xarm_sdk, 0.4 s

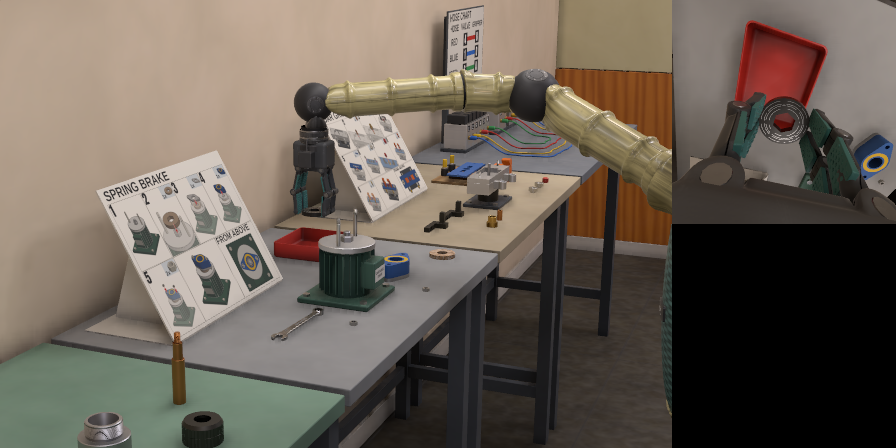R 914 -429 115, 0 1 -100, -98 22 0, 54. Camera 414 1890 680, 18 -95 -25, -98 -19 0
arm.set_servo_cartesian([913.5, -429.2, 115.3, 179.8, 0.3, -102.5])
arm.set_gripper_position(408)

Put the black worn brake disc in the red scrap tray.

arm.set_servo_cartesian([929.1, -464.1, 73.5, 180.2, 0.0, -102.5])
arm.set_gripper_position(335)
